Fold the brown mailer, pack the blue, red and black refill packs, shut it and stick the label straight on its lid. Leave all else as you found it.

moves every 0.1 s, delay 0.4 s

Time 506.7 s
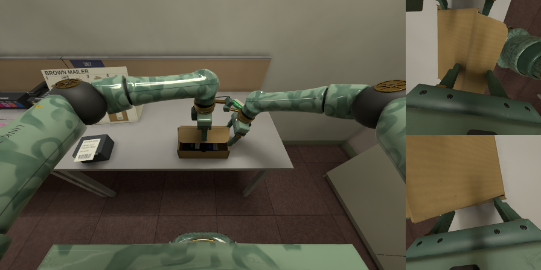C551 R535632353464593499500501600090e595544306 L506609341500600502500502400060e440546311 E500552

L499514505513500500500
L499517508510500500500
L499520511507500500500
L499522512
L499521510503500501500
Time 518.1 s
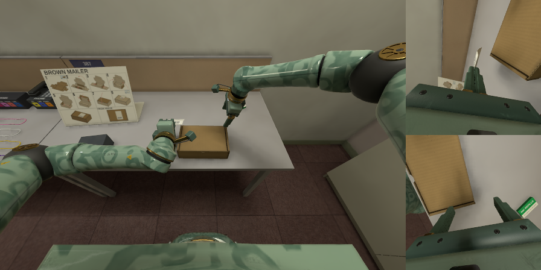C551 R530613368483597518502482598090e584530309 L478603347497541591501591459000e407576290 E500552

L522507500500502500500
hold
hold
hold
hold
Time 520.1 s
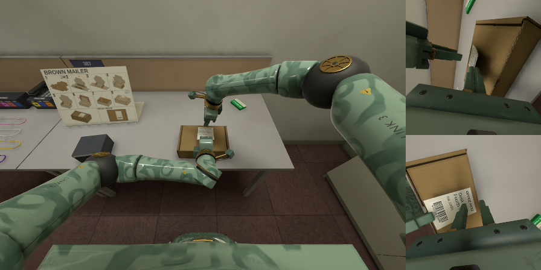C551 R508620365483597517503483599028e566535311 L508622342501545589499589455000e436588291 E500552

hold
hold
R500512499
R500523500
R500526500 L500500499
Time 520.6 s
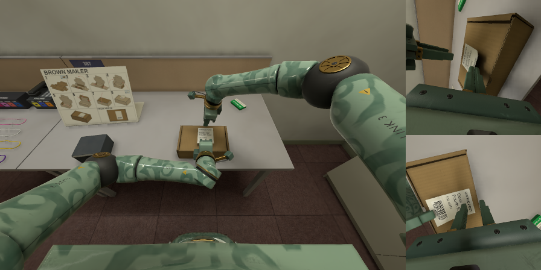C551 R508620365483597517503483598028e565536311 L508626340501550587499587450000e436589291 E500552

R500521500
R500517499
R500512499
R500510499
hold
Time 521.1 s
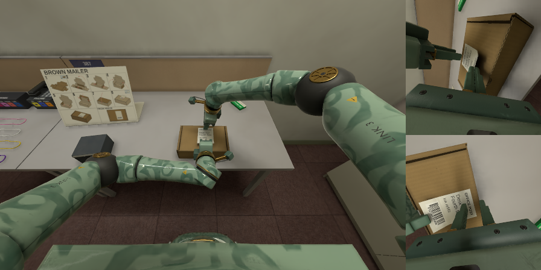C551 R508627366483597517502483599028e564541311 L508626340501550587499587450000e436589291 E500552

hold
L500500499500500500514
hold
hold
hold
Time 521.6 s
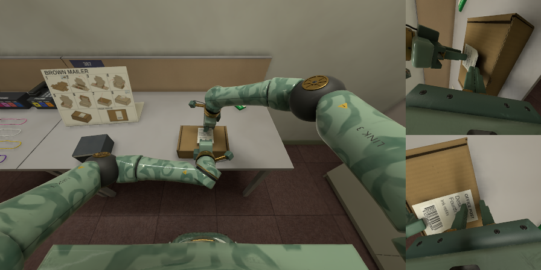C551 R508630366483597517503483599028e563544311 L508626341501550587499587450000e436589292 E500552

hold
hold
L500498497
L500493490
L496489485
L490486485
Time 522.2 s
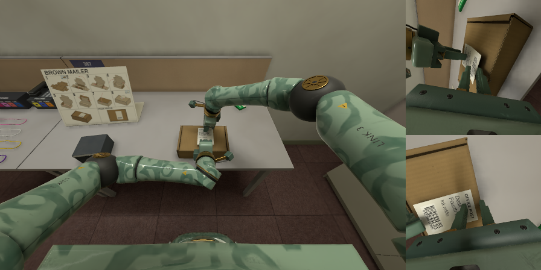C551 R508630366483597517503483599028e563544312 L508626340501549587499587451014e436589292 E500552

L480485489
L470484494e471495497
L466484499e467490498
L467485500e468489498
L476489501
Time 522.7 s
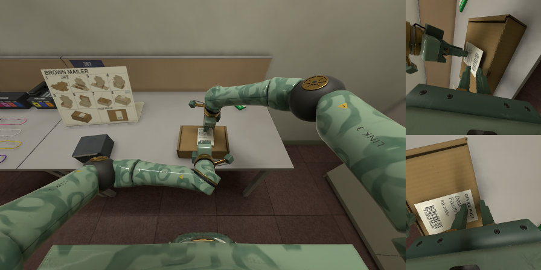C551 R508630366483597517503483599028e563544312 L506622335501550587500587450014e433591289 E500552

L488495501
hold
hold
hold
hold
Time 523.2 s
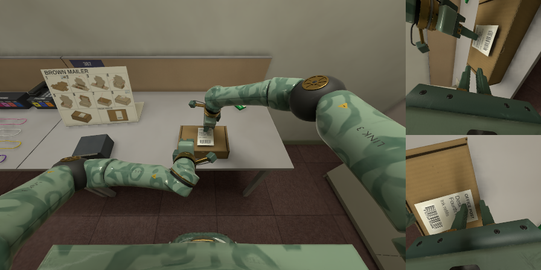C551 R508630366483597517503483599028e563544312 L491615333501550587499587450014e418587288 E500552

hold
L500501502
hold
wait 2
R500497498e501492500
R500486493499500500500
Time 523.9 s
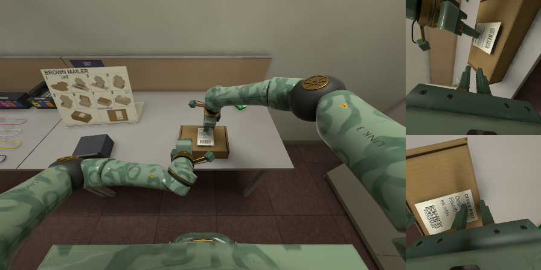C551 R508630366483597517503483599028e563544312 L490614333501549587500587451014e417587287 E500552

R499480479494499500500
R500483463489499500500
R500495458487499500500
R499504461487499500500e506498500
R500514475491499500500e501506500
R500519490
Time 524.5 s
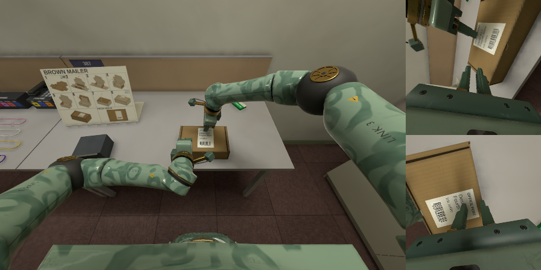C551 R508626361483598514502487599028e565539311 L490614333501550587500587450014e417587287 E500552

R500520498
R500515500
R500509499503500500500
R500509499506501500500
R501508499507501500500e506500500
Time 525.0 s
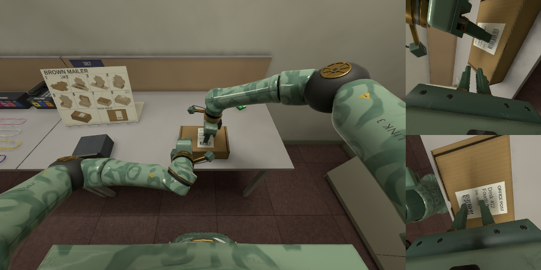C551 R508629347483598497500503600028e568539311 L490614333501550587500587450014e417587287 E500552

R501508499507501500500e506502500
R500508499
hold
hold
R500499499
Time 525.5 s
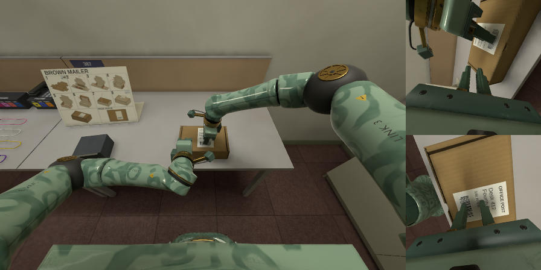C551 R507631347483598505501495600028e569539312 L490614333501549587500587451014e417587288 E500552

R500489499
R500481500
R500478499
R500486499
hold
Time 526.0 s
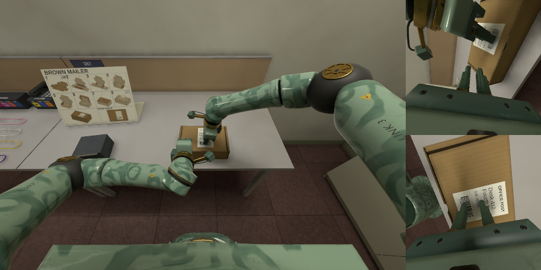C551 R508631347483598508502492600028e570538311 L490614333501550587500587450014e417587287 E500552

hold
hold
R512493494500500500540 L489495499500500500540
R526486488500500500540 L477491500500500500540
R539479483501500500540e540474490 L470487500500500500540
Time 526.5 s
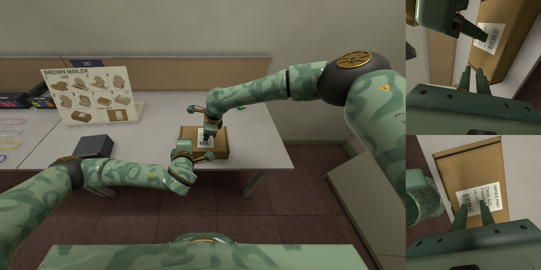C551 R508624347483598509502492600028e572534311 L490614333501550587500587450014e417587287 E500552

R546476480500500500538e546472485 L468486500500500500540
R548475479e551481481 L467487500500499500540
R549475479e556490476 L467488500
R549475479e553489472 L470488501
R547475479 L475489500
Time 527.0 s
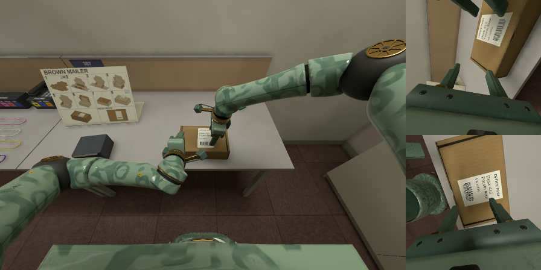C551 R517619343483598509502491600071e582528309 L482611333501550587500587450060e410583285 E500552

R540478481 L484493500
R531484485e532503476
R519492492e520506485
Re508506495
hold
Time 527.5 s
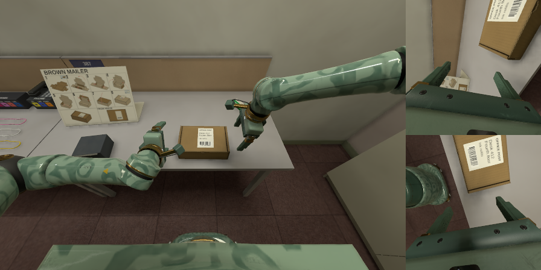C551 R541606333482598510502491600100e608519296 L467605333501550587500587450100e394573280 E500552

hold
hold
hold
L500500499
L500500498
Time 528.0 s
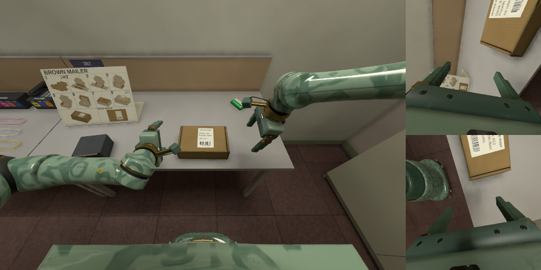C551 R550602329482598509502491600100e617521289 L465604333501550587500587450100e393573279 E500552

hold
hold
hold
hold
hold
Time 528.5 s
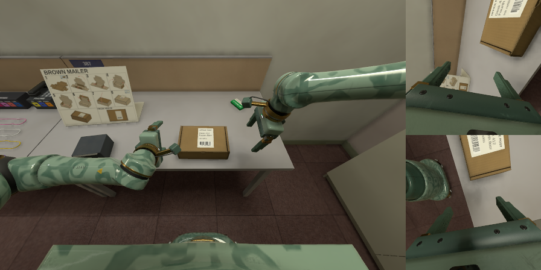C551 R550602329483598509502491600100e617521289 L465604333500550587500587450100e393573279 E500552

hold
hold
hold
hold
hold
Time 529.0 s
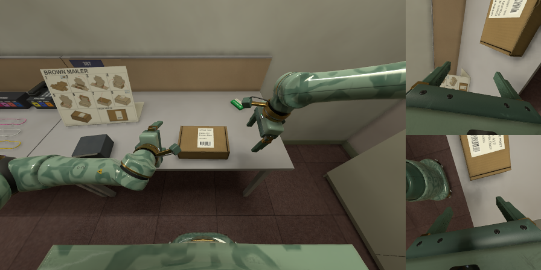C551 R550602329483598509502491600100e617521289 L465604333501550587500587450100e393573279 E500552

hold
hold
hold
hold
hold
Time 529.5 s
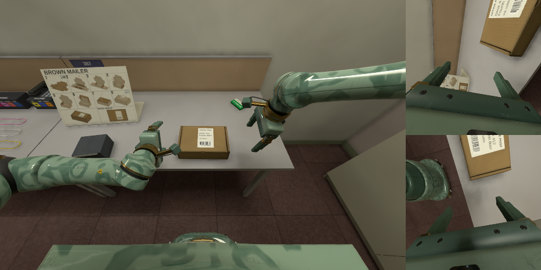C551 R550602329483598509502491600100e617521289 L465604333501550587500587450100e393573279 E500552

done
